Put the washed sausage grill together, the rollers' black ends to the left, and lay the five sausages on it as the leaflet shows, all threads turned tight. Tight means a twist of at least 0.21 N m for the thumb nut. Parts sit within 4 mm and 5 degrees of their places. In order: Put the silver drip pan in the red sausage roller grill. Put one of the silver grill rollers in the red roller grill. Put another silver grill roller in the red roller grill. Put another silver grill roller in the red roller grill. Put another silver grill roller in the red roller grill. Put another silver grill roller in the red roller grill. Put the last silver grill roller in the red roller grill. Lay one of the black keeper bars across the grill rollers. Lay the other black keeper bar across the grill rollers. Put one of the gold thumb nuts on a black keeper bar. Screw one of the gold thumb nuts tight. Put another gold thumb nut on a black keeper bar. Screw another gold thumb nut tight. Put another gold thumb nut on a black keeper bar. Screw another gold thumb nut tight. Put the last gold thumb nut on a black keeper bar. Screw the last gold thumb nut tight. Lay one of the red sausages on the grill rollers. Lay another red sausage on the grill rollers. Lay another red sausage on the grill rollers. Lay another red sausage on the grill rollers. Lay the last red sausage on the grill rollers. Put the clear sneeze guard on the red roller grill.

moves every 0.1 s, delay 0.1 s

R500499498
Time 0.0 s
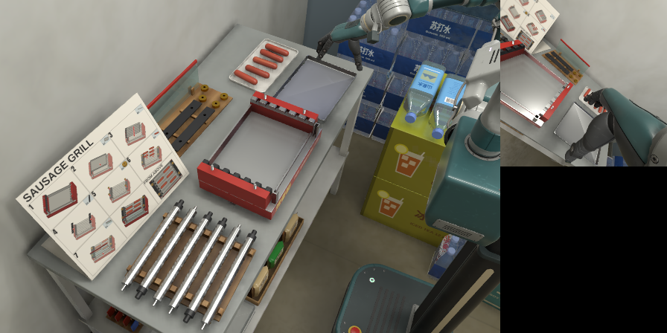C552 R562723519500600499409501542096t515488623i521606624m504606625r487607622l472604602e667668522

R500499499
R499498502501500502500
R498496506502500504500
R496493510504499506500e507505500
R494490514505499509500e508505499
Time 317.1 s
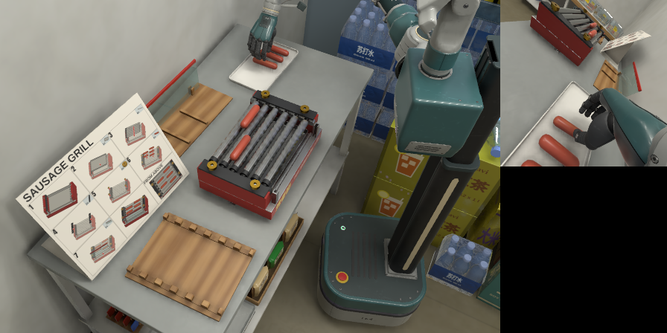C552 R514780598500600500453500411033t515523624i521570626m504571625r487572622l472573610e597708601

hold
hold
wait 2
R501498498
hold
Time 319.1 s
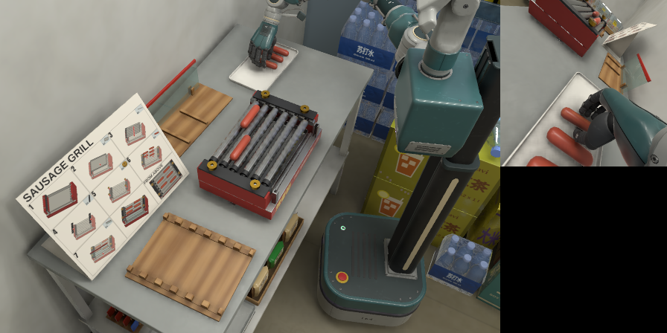C552 R514790599500600500453500412033t515523624i521570626m504571625r487572622l472573610e595711601

Rt500510500i500495500m500490500r500494500l501495500
Rt500504500i500497500m500496500r500494500l501494500
Ri500497500m500499500r500494500l500496500
Rl500496500
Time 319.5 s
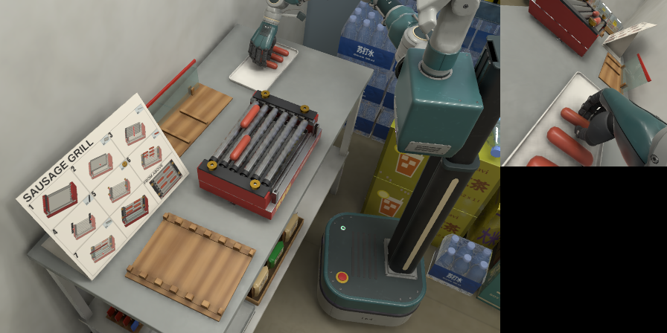C552 R514790599500600500453500412020t515529625i521565625m504564625r487564622l473566610e595711601

Rt501505499i500499500m500498500r500496499l500496500
Rt501510497i500498499m500497499
Rt501513497i500496499m500497499
Rt500511497
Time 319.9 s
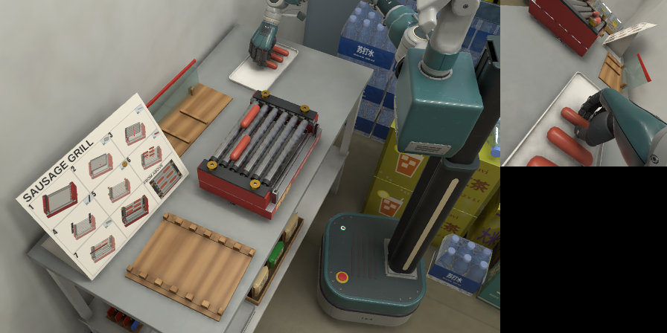C552 R514790599500600500453500412018t515530624i521564625m504563625r487561622l472562610e595711601

Ri499494499m500497499
Rm500496499
hold
Ri500494498
R501497499
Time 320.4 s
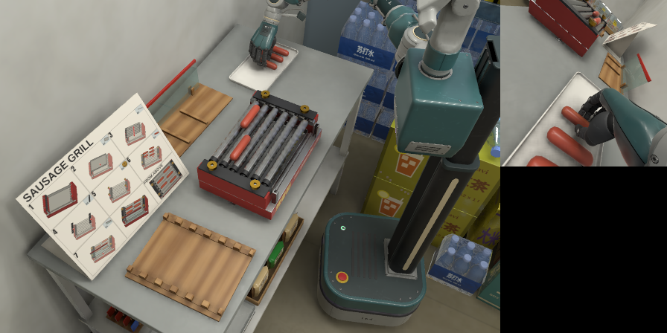C552 R514790599500600500453500412016t515532624i521564625m504563625r487560622l473561610e595711601

R501492499
R501483496
R501473491500497501500
R501468480500492500500
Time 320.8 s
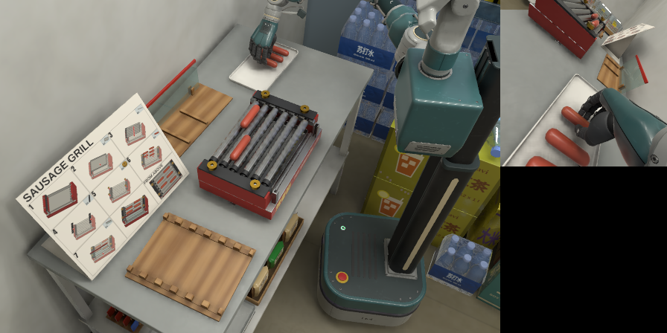C552 R514786598500600500453500412016t515532624i521563625m504562625r487560622l473561610e596710601

R500468465500485500500
R500470451500478500500e491487497
R500472443500474500500
R501473439500472499500
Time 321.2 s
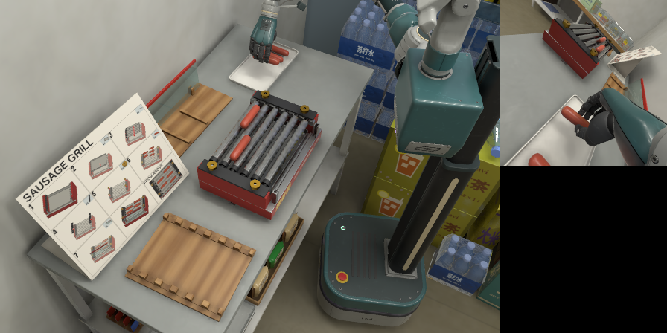C552 R514774584499600500475500403016t515532624i521563625m504562625r487560622l473561610e597706601

R501475438500472499500t499509497
R501475438500472499500
R500474438500472500500
R501475438500472500500
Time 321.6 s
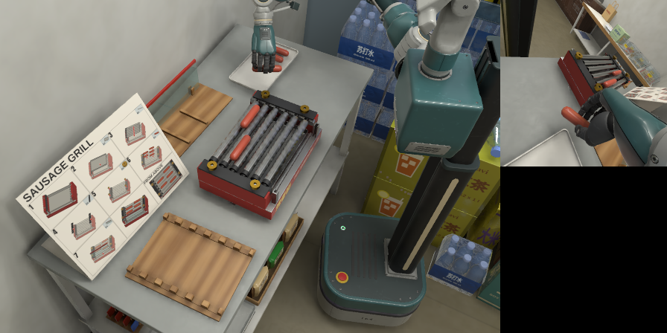C552 R514762556500600501518501402016t515531624i521563625m504562625r487560622l473561610e584700597

R501477438499472500500e463484481
R501481438499472499500
R500487438500472500500
R501494438500472500500
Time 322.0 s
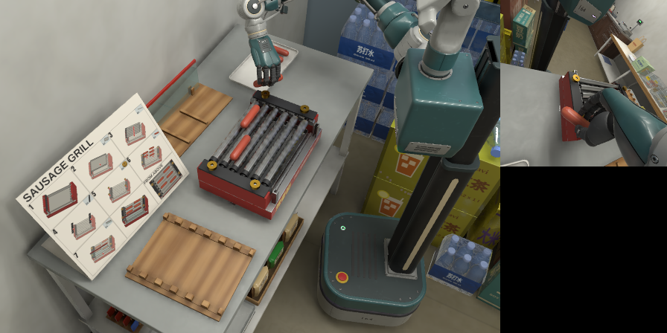C552 R515755535500600500551500414016t515531624i521563625m504562625r487560622l473561610e573695591

R501498439500472500500
R501502441500473500500
R501506445500475500500
R501510456500481500500
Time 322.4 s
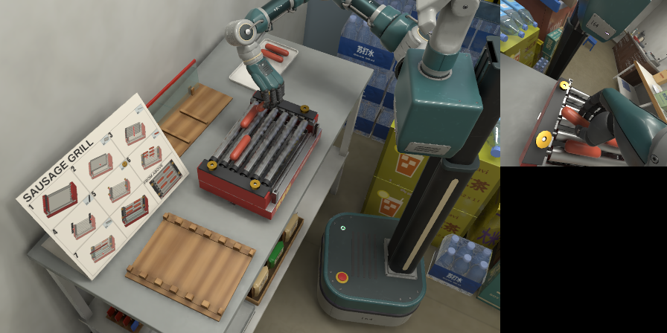C552 R515755511500600501580501439016t515531624i521563625m504562625r487560622l473561610e555693577

R501511471500488500500
R501509486500494500500e490502487
R501504495
R501501498
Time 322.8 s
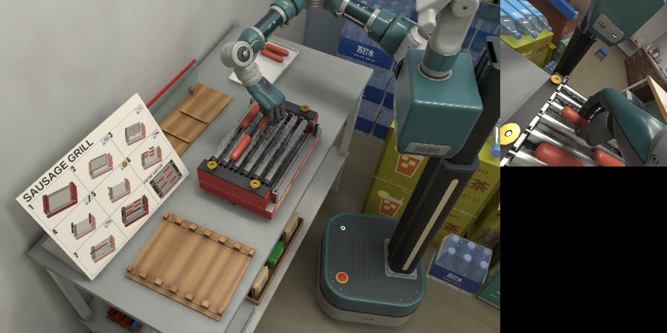C552 R515759501500600501588500453016t515531624i521563625m504562625r487560622l473561610e546694566

hold
hold
Rt498509497
R501499499500499500500
R501501499500498500500
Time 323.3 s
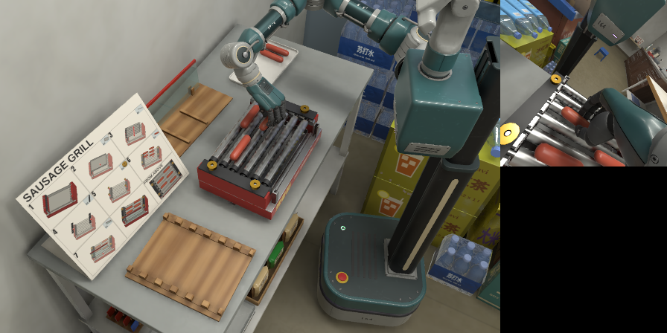C552 R515759501500600501588500453016t514531624i521563625m504562625r487560622l473561610e546694566

R501503499500497500500
R501507499501496500500
R501509499501495500500
R501511499
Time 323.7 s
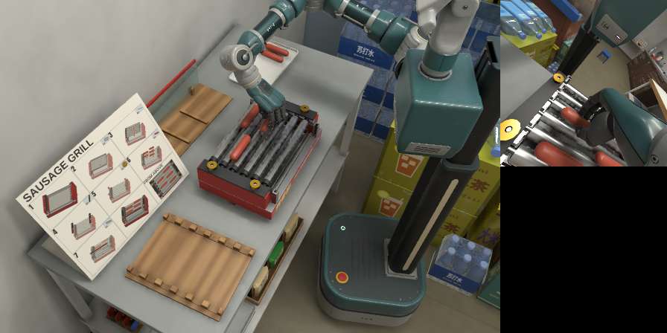C552 R515761501500600501590500457017t514531624i521563625m504562625r487561622l473561610e545695565

R501510499500498500500
R501507499
R501504499t500507499i500497499r500499500
Rt500502500i500499500m500499500r500499500
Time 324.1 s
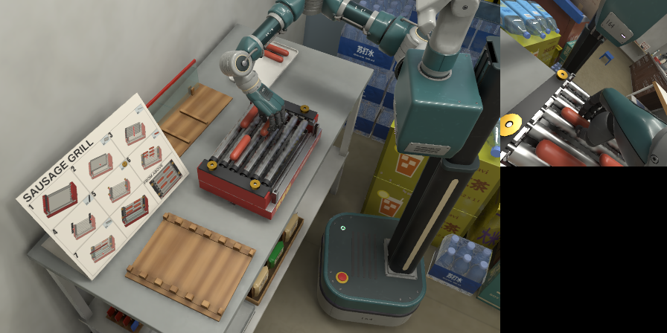C552 R515765501500600501591500460017t514531624i521563625m504562625r487561622l473561610e544697564

Rt500499500i500501500m500501500r500501500l500501500
R501500499i500502500m500502500l500502500
Rt500498500i500502500m500502500r500502500l500503500
Rt500498500i500503500m500503500r500503500l500503500
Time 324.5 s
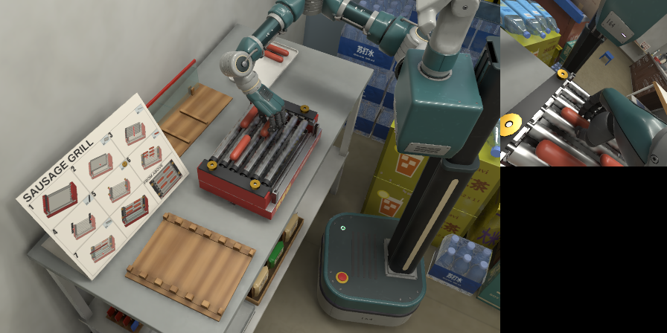C552 R515765501500600501591500460020t514529624i521565625m504564625r487562622l473562610e544697564

Rt500496500i500504500m500506500r500506500l500506500
Rt500496500i500504500m500505500r500508500l500508500
Rt501497500l500507500
Rt501498500
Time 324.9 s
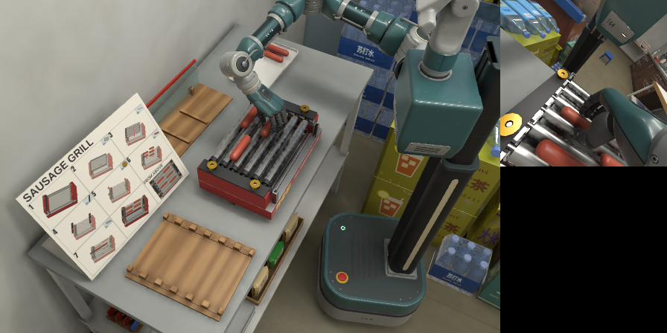C552 R515765501500600501591500459029t514525624i521569625m504570626r487570622l472571610e544697564

Rr501501500
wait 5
R501500499
hold
hold
R501495499
R502490500t500499500i500501500m500501499r500501500l500501500
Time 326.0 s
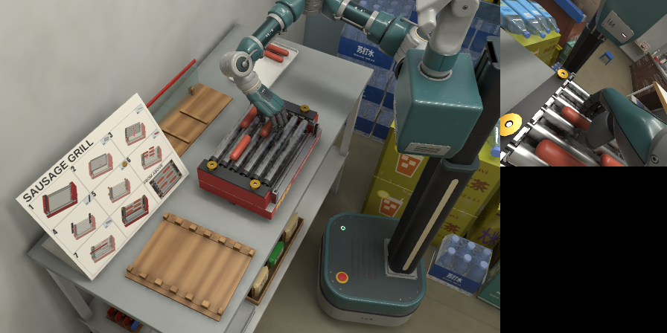C552 R515765501500600501591500460030t515524624i521570625m504570626r488571622l472572610e544697564

R502482508501504501500
R502478519501510502500m500501500
R503480536501518503500
R505487549502523503500
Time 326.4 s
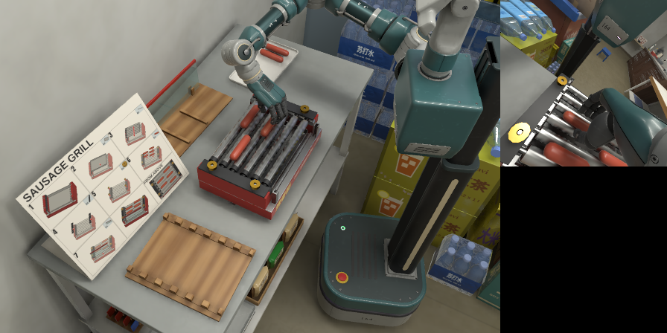C552 R516758506499600502588502452032t515524624i521571625m504571625r488572622l472573610e547694568

R505494558502527503500
R504498559503529503500e547499539
R504502560503529502500
R505504559504529502500
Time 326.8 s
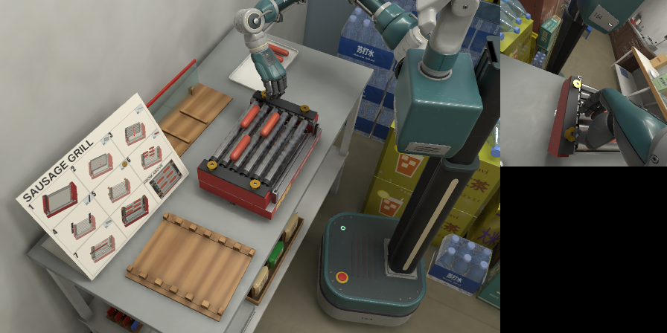C552 R517756530496600506563508423032t515523624i521571625m504571625r488572622l472573610e565693585

R505510560504529502500
R504515560504529502500
R504520561504529502500
R504521561505529501500e534510513
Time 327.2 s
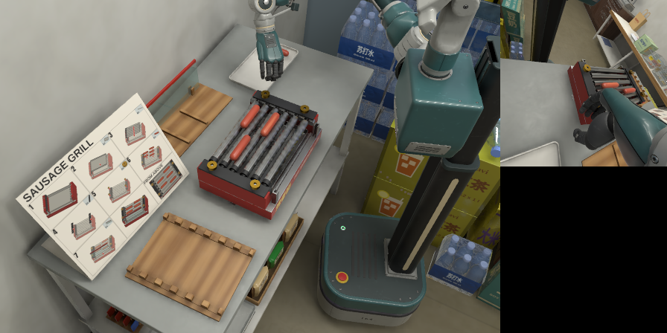C552 R518762558498599513522514403032t515523624i521571625m504571625r488572622l472573610e587699598

R504521560505528501500
R503521560505528501500
R504522561505529500500
R504522561505529499500
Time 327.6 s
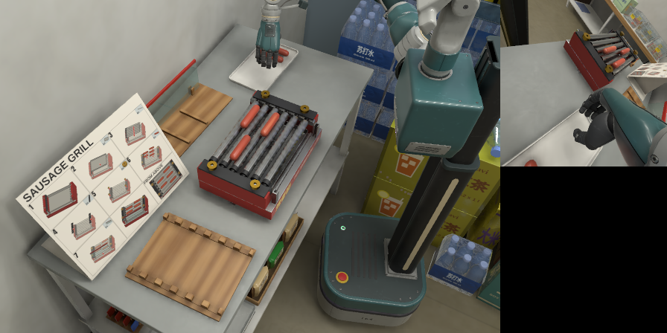C552 R519770580503598519487519403032t515523624i521571625m504571625r488572622l472573610e596702600

R504521558505528499500
R503519554504526499500
R502514542503520499500
R501509528503513500500
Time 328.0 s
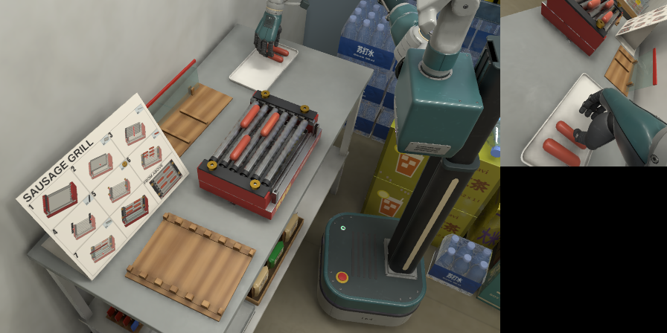C552 R520779605513597521450525417032t515523624i521571625m504571625r488572622l472573610e601706602

R501503512502506500500
hold
R501499499
hold
hold
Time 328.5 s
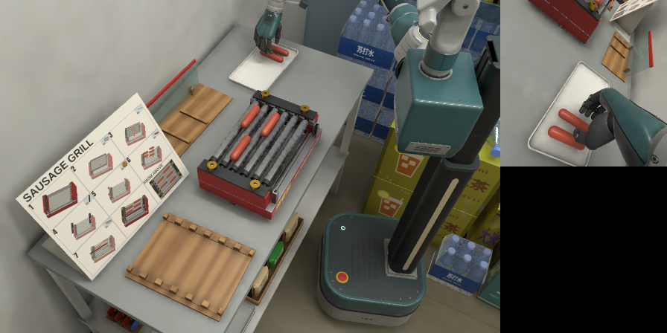C552 R520780609514597522446526420032t515523624i521571625m504571625r488572622l472573610e601706602

R500500499499500502500
R500502499497500503500
R500506499494500504500
R500511499493500504500
R500515500495500504500
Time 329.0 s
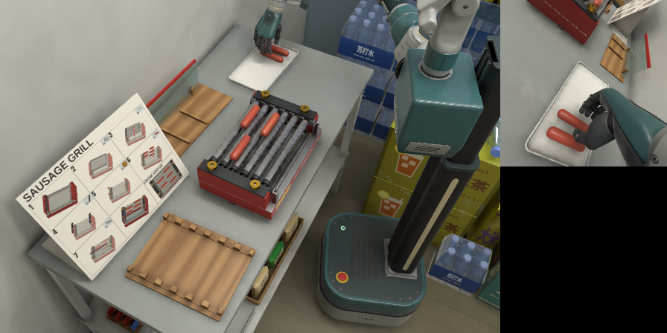C552 R520781608511598517445521419032t515523624i521571625m504571625r488572622l472573610e601707602

R501517500497500503500
R501515499
R501512499
R501507498
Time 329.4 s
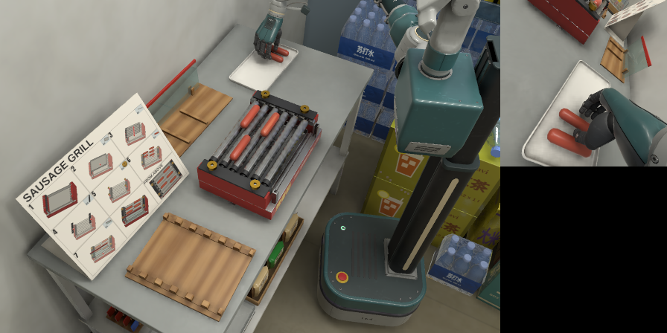C552 R520788609508599512444514418032t515523624i521571625m504571625r488572622l472573610e600709602

R501504498
hold
R501500499
hold
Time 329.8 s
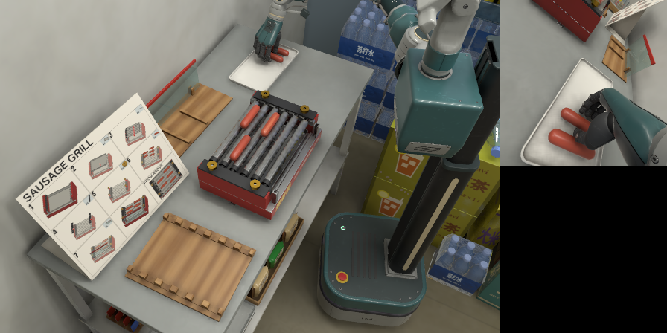C552 R520791608508599512444514418032t515523624i521571625m504571625r488572622l472573610e600710602

Rt500505500i500495500m500494500r500494500l500495500
Rt500510500i500490500m500489500r500489500l500490500
Rt501503500i500499500m500499500r500494500l500495499
Rt500499500i500499500m500499500l500498499
Rt500501499i500499499m500498499r500496500l500496500
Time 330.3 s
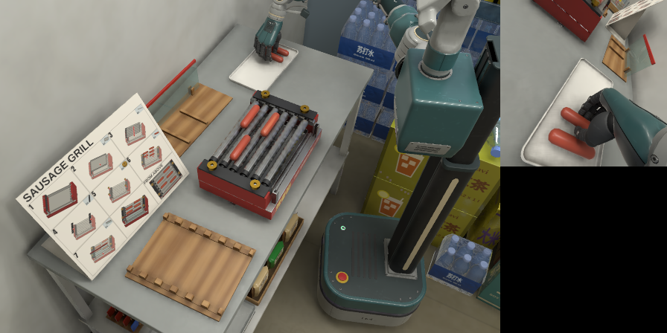C552 R520791608507599512444514418021t515529624i521565625m504564626r488563622l472565610e600710602

Rt500507499i500495499m500495499r500497500l500497500
Rt501511498i500493499m500495499
Rt501511498r500497499l500497500
hold
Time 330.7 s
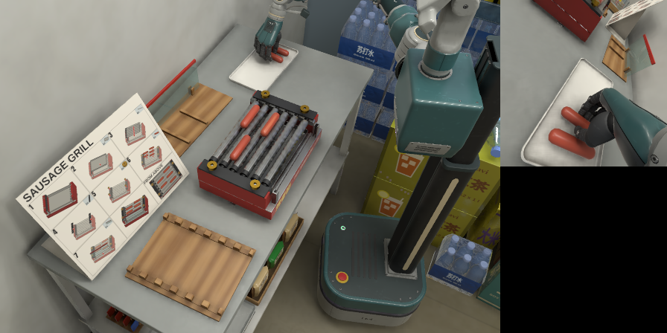C552 R520791608508599512444514418019t515529624i521564625m504563625r488562622l472563609e600710602

Rt501510497i500494498m500496499r500496499l500497500
Rr500498499
hold
Rt500511497
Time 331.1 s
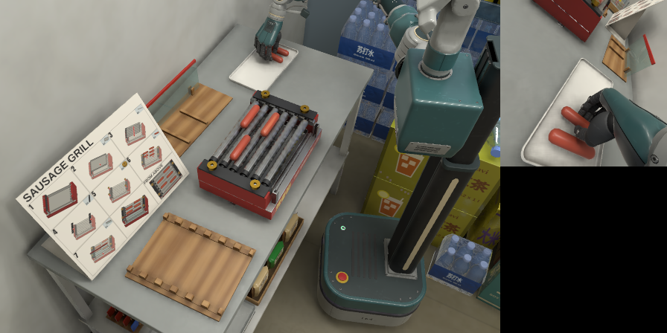C552 R520791608508599512444514418018t516530624i521563625m504562625r487560622l472560609e600710602

R501498499
R501494499
R501488498
R500478494500499500500
R500469487500496500500
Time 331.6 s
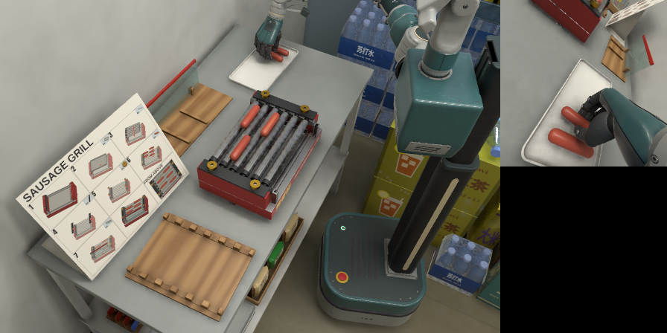C552 R520789609508599512444514418018t516530624i521563625m504562625r487560621l472560609e600709602

R498467473499491500500
R498470458499486501500
R496474447499482501500
R496477442499480500500
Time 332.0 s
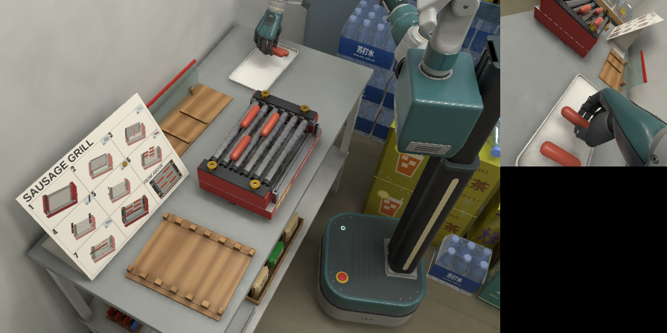C552 R519777599506599512454513412018t516530624i521563625m504562625r487560621l472559609e603707602

R495479440498480500500
R496479440498480500500e481491496
R496478440498480500500e476487494
R496479440498479500500
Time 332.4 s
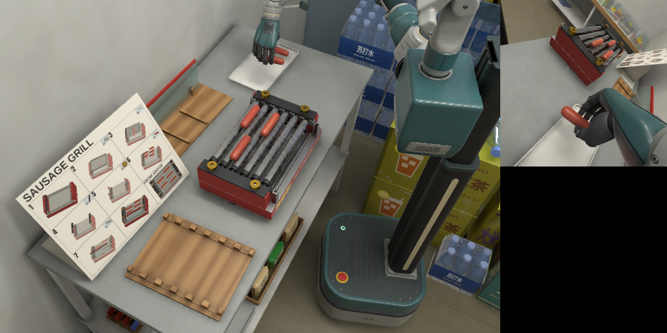C552 R517767573501599511483511402018t516530624i521563625m504562625r487560621l472559609e595703601

R495479440498479500500t499511497r500500501
R496479440498479500500
R496480439498480500500
R496483439498480499500r500497499
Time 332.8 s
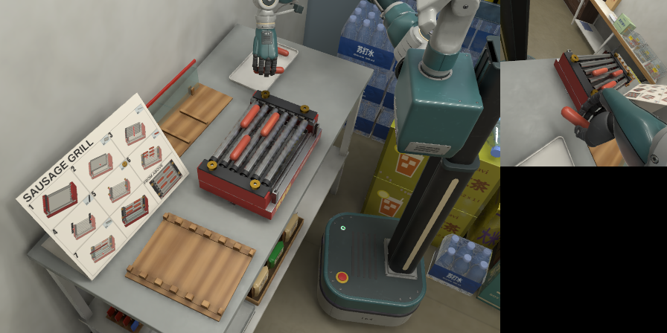C552 R515760552499600509509509401018t515530624i521563625m504563625r487561622l472559609e586700597

R495487437498479499500e457489477
R495492435498478499500e454490472
R495496434498477499500e454492468
R495498434498477499500
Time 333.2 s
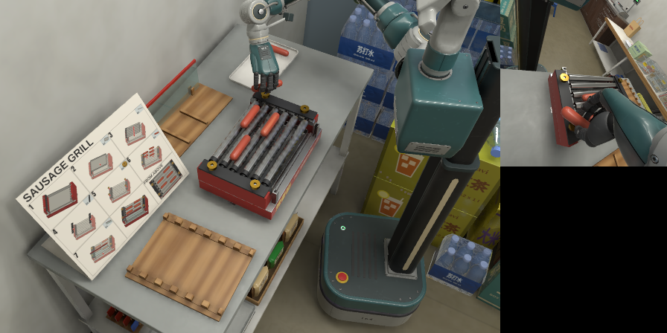C552 R513755527498600507538507408018t515530624i521563625m504563626r487560622l472559609e569695588

R494499433498477499500
R495500433498477499500
R495500433498477499500
R495500434498478499500
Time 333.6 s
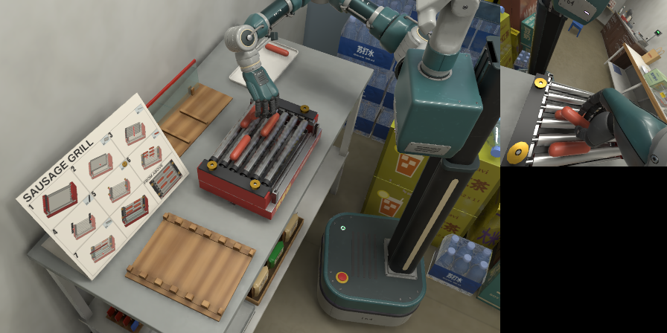C552 R511755500498600503565504424018t515530624i521563625m504563626r487560622l472559609e550694571

R495504437499479499500
R496509445499481499500
R498512460499486500500
R499511477499492500500
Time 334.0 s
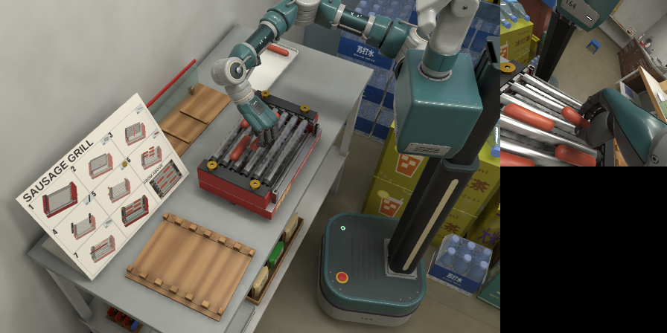C552 R509756475500600501585501447018t515530624i521563625m504563626r487560622l472559609e536697548

R500506491
R501502497
hold
hold
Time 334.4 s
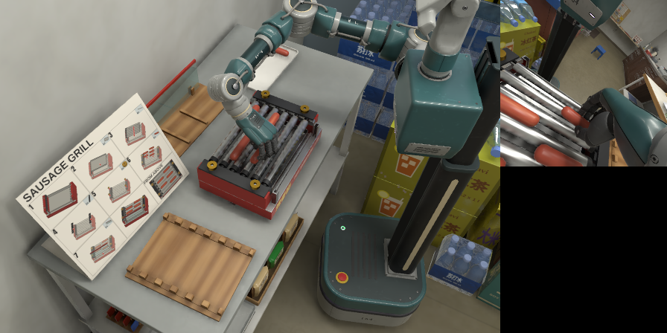C552 R509759469500600500588500453018t515530624i521563625m504563626r487560622l472559609e533699541

hold
R500502499501499500500
R500504499501497500500
R500508498501495500500
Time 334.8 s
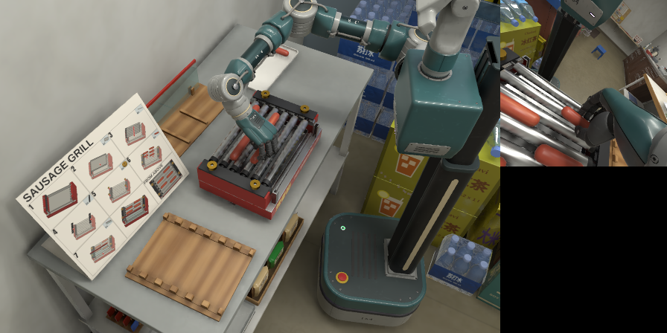C552 R509760469500600501589500454018t515530624i521563625m504563626r487560622l472559609e533700541

R500510498501495500500
R500511499501496500500
R500510500i499494499m500496498
R501507499500499500500
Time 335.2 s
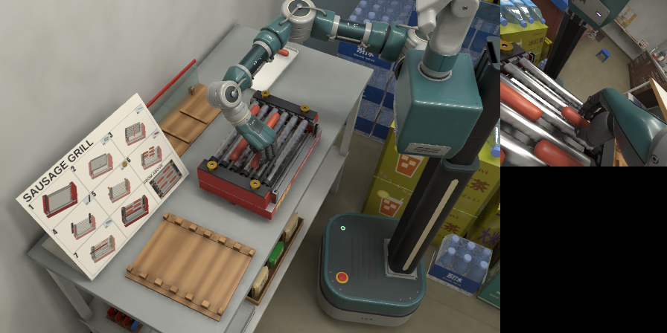C552 R508764469500600502591500459018t515530624i521563625m504563626r487560622l472559609e532702539

R501504499t500508498i499495499m500497499r501498500
R501502499t500503499i500498499m500499500r500499500
R501501499t500499500i501501499m500501500r500501500l500501500
Rt500499500i501501500m500502500r500502500l500502500
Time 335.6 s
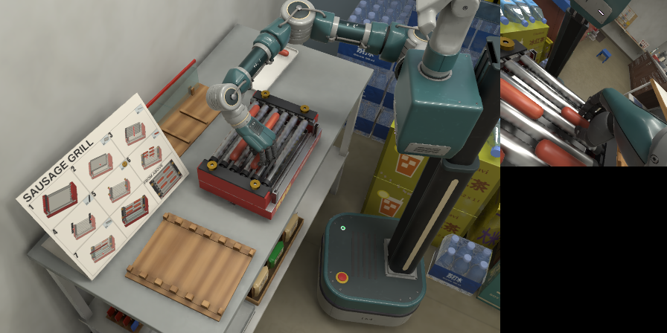C552 R508766469500600501592500460019t515529624i521564625m504563626r487560622l472560609e532703538

Rt500498500i501502500m500502500r500503500l500503500
Rt500498500i500503500m500503500r500503500l500503500
Rt500495500i500505500m500506500r500506500l500506500
Rt500497500m500507500r500508499l500509500
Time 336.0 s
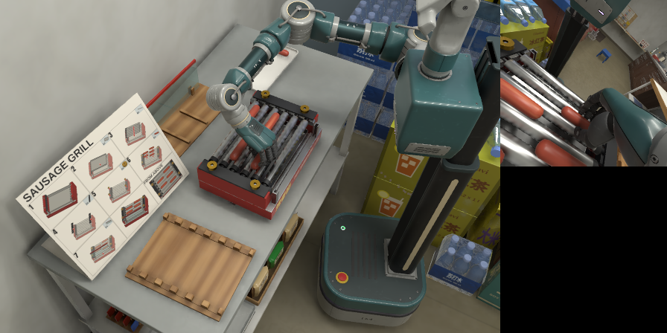C552 R508766469500600501592500460025t515526624i522567625m504566625r487564622l472564609e532703538

Rm501506500l500509500
Rt500499500m501504500
Rm501500500
Rm500498500
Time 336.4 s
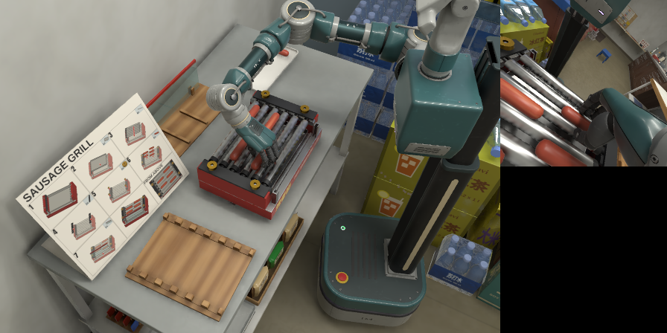C552 R508766469500600501592500460032t515524624i522570625m505572625r487571621l472572609e532703538

Ri499500500
hold
hold
R501495499
R501489500500501500500t500499500i500501500m500501500r500501500l500501500
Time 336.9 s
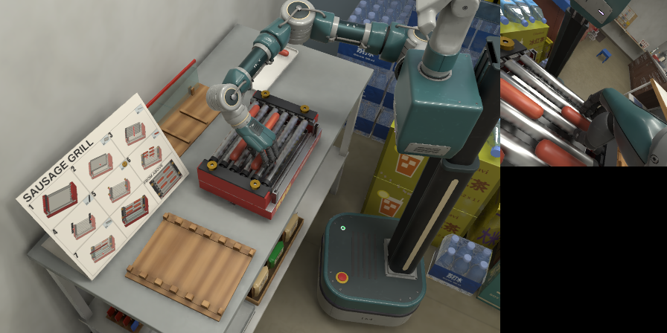C552 R508766469500600501592500460031t515524624i521570625m504570625r487571621l472572609e532703538

R502482508500503500500
R504478520500507500500e509486524
R506481538500513500500e517484542
R508487553500518500500
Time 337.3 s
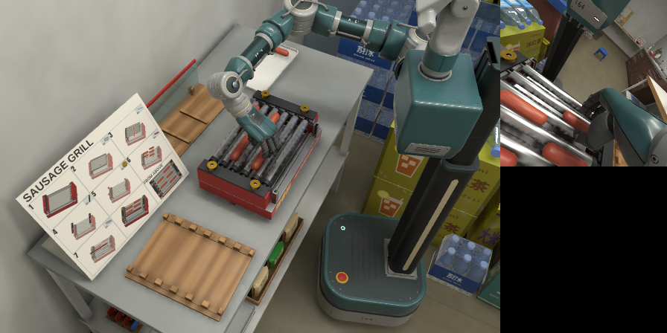C552 R509759474500600501589500454033t514523624i521571625m504571625r487572621l472573609e534699543

R509495564500521500500
R510498567500522500500
R510500567500522500500
R510499566500522500500
